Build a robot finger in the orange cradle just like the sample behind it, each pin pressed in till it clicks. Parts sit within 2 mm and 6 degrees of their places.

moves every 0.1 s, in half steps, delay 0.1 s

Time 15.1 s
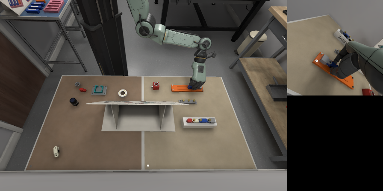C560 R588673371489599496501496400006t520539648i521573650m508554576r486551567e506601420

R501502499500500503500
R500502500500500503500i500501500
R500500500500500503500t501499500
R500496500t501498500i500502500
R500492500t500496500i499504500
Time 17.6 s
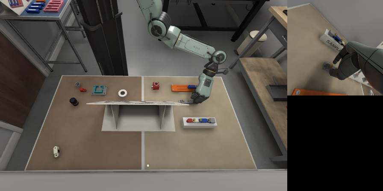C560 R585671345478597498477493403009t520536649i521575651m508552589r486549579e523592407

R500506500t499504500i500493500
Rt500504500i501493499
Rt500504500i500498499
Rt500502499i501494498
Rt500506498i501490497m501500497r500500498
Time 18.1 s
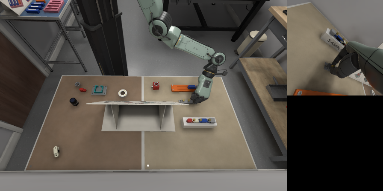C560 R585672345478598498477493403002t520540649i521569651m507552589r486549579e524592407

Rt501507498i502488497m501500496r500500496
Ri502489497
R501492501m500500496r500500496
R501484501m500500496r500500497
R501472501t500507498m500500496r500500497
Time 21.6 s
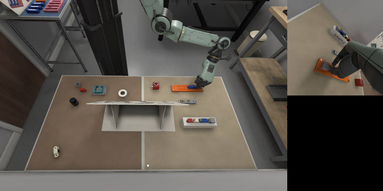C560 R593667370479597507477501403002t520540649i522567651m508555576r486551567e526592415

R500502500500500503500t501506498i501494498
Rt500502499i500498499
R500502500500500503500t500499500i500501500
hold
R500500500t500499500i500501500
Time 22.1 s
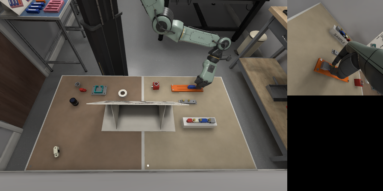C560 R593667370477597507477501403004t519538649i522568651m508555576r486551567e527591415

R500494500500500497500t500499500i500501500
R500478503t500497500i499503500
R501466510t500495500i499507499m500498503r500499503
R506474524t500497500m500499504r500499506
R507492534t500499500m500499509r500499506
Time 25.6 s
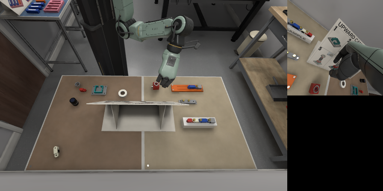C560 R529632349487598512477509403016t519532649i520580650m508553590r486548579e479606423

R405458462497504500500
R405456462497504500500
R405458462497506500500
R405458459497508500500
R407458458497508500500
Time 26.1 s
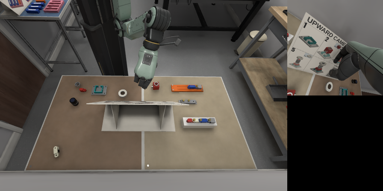C560 R503620339490599512474509404016t519532649i520580650m508553590r486548579e476606426

R408458457496510498500
R407458455496510498500
R406460454496512498500
R407460450494514497500
R409462448495514494500
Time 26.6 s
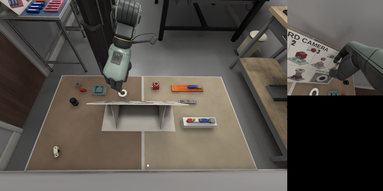C560 R478609327494599510465507407016t519532649i520580650m508553590r486548579e478606417

R407468447495514494500
R406472445495516494500
R406478445493518493500
R406488445492520494500
R406500442492520494500
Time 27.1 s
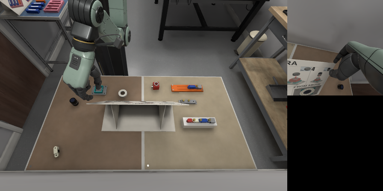C560 R453602312504600505452506413016t519532649i520580650m508553590r486548579e472603400

R409512440492522494500
R413528441490524495500
R417542446490524495500
R423556449492524497500
R430566451490522498500
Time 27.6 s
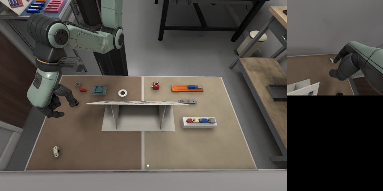C560 R429609296510599498435505424016t519532649i520580650m508553590r486549579e464599391

R440576455489522500500
R444582460490522501500
R448588461492522500500
R451590461492522500500
R453592464491522502500
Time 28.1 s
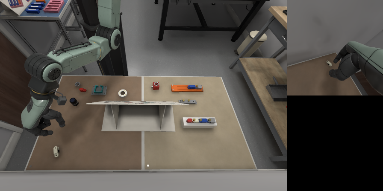C560 R413630284512599489421503438016t519532649i520580650m508553590r486549579e460598389

R456594467491522502500
R459592467491520502500
R462586470494520503500
R466580475494520503500
R468574475491518502500
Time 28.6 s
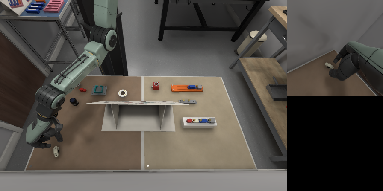C560 R401655275509598482411500455016t519532649i520580650m508553590r486549579e457594382

R471566478493516501500
R475548482494514503500
R481532488494512503500
R492516494
R499504499
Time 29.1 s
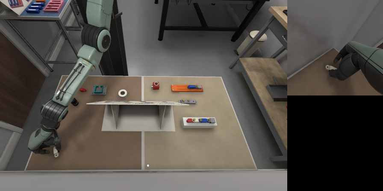C560 R394668270505597476406497466016t519532649i520580650m508553590r486549579e452588373

hold
R500500500500500500500
hold
R500502500
R500514500
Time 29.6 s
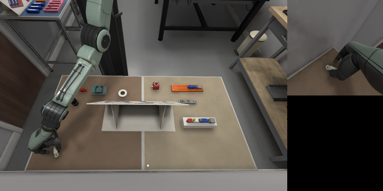C560 R394669270505597476406497467016t519532649i520580650m508553590r486549579e451587372

R500528500
R499530501
R499524501
R500516500
R501512501
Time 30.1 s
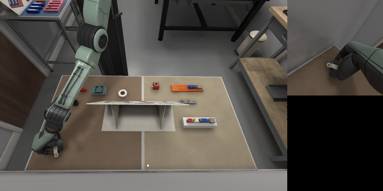C560 R393675270505597476406497467016t519532649i520580650m508553590r486549579e450584369

hold
hold
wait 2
Rt500505500i500498501
Rt500507500i500497501
Ri500496500
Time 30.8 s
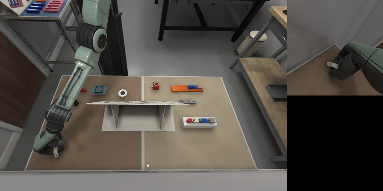C560 R393676270505597476406497467014t519534649i520580650m508553590r486549579e449583368

Rt500505500i501493500
Rt500505500i501493500
Ri500497500
Rt501505498i501495498m500500499
Rt502511496i502489496m500500496r500500497
Rt502515495i503484495r500500496
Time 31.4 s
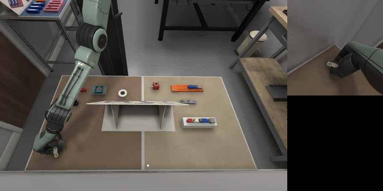C560 R393676270505597476406497467006t519539649i521575651m508553590r486549579e449583368

Ri502485495m500500496
Rt501515495i502485495m500500496r500500497
Rm500500496r500500497
Rm500500496r500500497
Rm500500496r500501497
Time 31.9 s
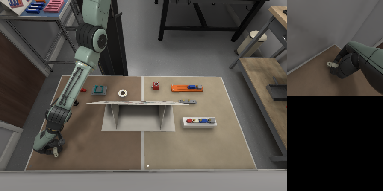C560 R393676270505597476406497467005t519540648i521574650m508553583r486549574e449583368

Rt502515496m500500496r500501497
R500492500
R500480500m500500497r500501497
R504474510500496500500
R512474525501490499500m500501498r500501498
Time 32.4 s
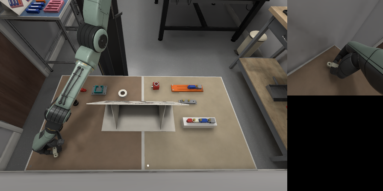C560 R393674270505597476406497467005t519540648i521574650m508553578r486550570e450585369

R516476535501486499500
R518476538500484497500m500501499r500501499
R520478542500482497500
R518474554503482497500
R520470569504480496500
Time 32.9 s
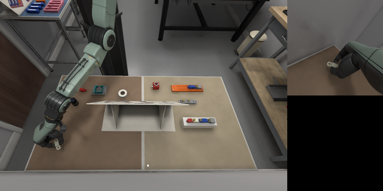C560 R398667279509597478411498455005t519540649i521574650m508554576r486551568e455595384

R525466580504480496500
R528464592507480496500
R533464598511482498500
R539464595514484501500
R544466592517488501500
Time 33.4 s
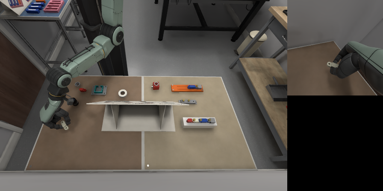C560 R405657302514598485420503440005t519540649i521574650m508554576r486551568e463603405

R550466590520492504500
R557468586521496505500
R565472582522498507500
R575474575522500507500
R584478570522500507500
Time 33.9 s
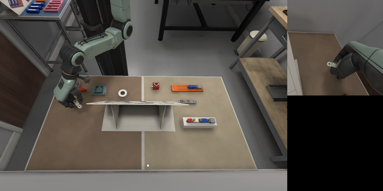C560 R419648327510600502424509436005t519540649i521574650m508554576r486551568e474606422

R587482561521502508500
R591488552518502508500
R595494541515500505500
R594498533511500503500
R592500526508498503500
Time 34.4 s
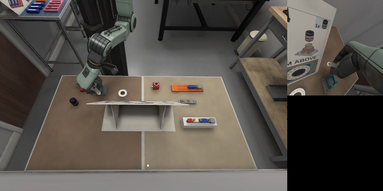C560 R443643343502598518422513438005t519540649i521574650m508554576r486551568e478605437

R591504519507496502500
R591508514504496502500
R594510511503496500500
R597512508500494500500
R599514507499492499500
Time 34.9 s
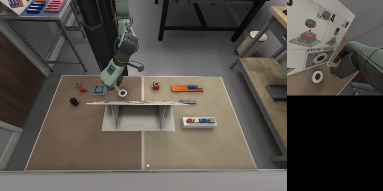C560 R468644349497598522424512436005t519540649i521574650m508554576r486551568e473605441

R603516505497490497500
R606518506496488496500
R610520507493486495500
R611524509492486494500t503516495
R610524510490484493500
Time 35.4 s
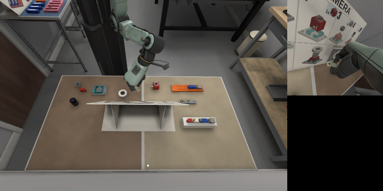C560 R496648351495598517431509428005t519540649i521574650m508554576r486551568e469605436

R610524513489482491500
R610526516490480490500
R608526520489476488500
R607528524488474487500
R604530530488474484500
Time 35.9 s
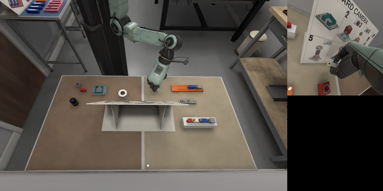C560 R526655355499600506446505416005t520540649i521574650m508554576r486551568e471606430

R603530532487472482500
R601532535488470481500
R598534538489468480500
R593534539491466481500
R583534537492468483500
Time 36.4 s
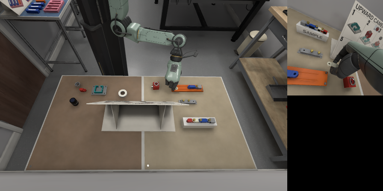C560 R554663364512599496471500404005t520540649i521574650m508554576r486551568e471606428

R567532531495472486500
R546526523498478489500
R529518514499486493500
R514510506
R504504502500498497500
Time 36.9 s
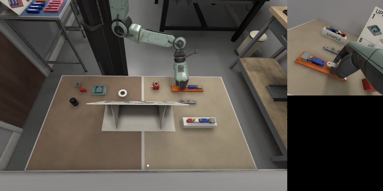C560 R570671371523597496493497400005t520540649i521574650m508554576r486551568e472606427

hold
hold
hold
R500504500501496499500
R499510499503494500500
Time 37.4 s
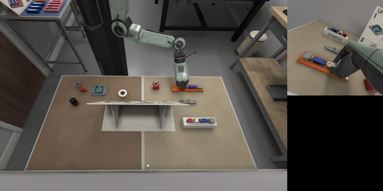C560 R571671371524597496494498400005t520540649i521574650m508554576r486551568e472606427

R499510499
R503508500
R508504500
R510502502
R510502502
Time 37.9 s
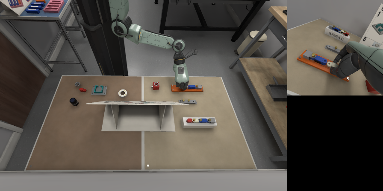C560 R571673371524597498497499400005t520540649i521574650m508554576r486551568e473606427

R508500500
R510500499
R511500500
R511500500
R510500499
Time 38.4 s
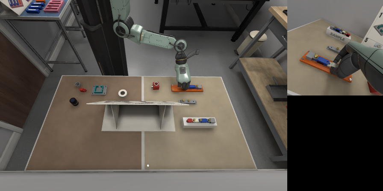C560 R574673371524597498497499400005t520540648i521574650m508554576r486551568e475606426

R508500500
R507500502
hold
hold
Rt501514496i502487496
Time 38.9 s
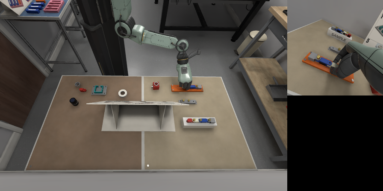C560 R576673371524597498497499400005t520540648i521574650m508554576r486551568e477606426

R501500499500500503500t501506498i501494498
Rt500499500i500501500
R501500501500500503500
R501500501500500503500
R500500500500500503500t500499500i500501500
R500498500t500498500
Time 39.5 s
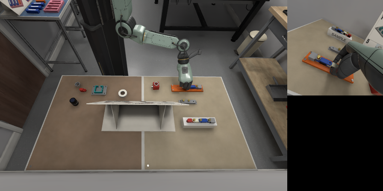C560 R576673371522598498497499400008t520538649i521576650m508554576r486551568e478606425

R500492500t500496500i499503500
R500478500
R500466494500500503500m500499502r500499502
R501462469498498515500m500501505r500498506
R505464441497498530500m500500506r500499506
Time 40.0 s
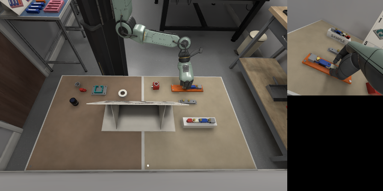C560 R576669371520598498497498400013t520534649i520579650m508554576r486551568e478606425

R509478424497498535500m500497507r500499507
R509492418497498535500m500498507r500499506
R504504422496498534500m500501505r500499505
R504510434495496530500m500502504r500499503
R502516455495496521500m500500503
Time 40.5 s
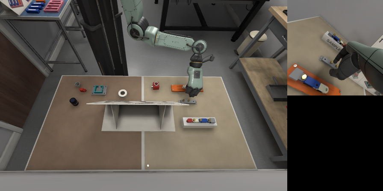C560 R576664352491599495500495400013t520534649i520579650m508552586r486549578e497603417

R501518475497498514500m499500502r500500501
Rm499499502
R501502499
Rm500500501
hold
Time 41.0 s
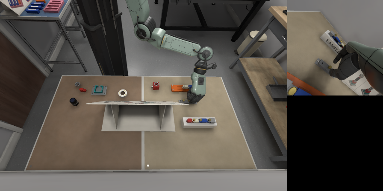C560 R576667345479598493503494400013t520534649i520579650m508552590r486549580e505601413

R500502500t500501500i500497500
R500516500t500505500i501494500
R500526500
R500524500t500504500i501494500
R500514500t500504500i501494500
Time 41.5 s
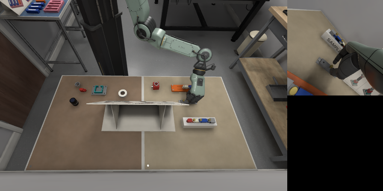C560 R576671345479598493503493400007t520538649i521575650m508553590r486549580e505601413

R499506501t500504500i501494500
Rt500504500i501494500
R500500500t500501500i500497499
Rt500504498i500493497m500500498r500500498
Rt500507498i501492497m500499496r500500496
